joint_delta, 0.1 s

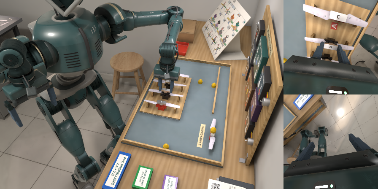R joints 131 78 -96 130 -60 110 -125, 280 -302 1059, 0 0 -100, 4 -100 0, 110. L joints 80 67 -88 127 83 -87 -4, 351 255 850, -1 0 -100, -90 -43 1, 41. Torso joints 328. Base. Camera 910 -468 1589, -54 54 -65, 73 69 -3

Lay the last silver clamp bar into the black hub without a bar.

L488498494497486511500490 B500500500
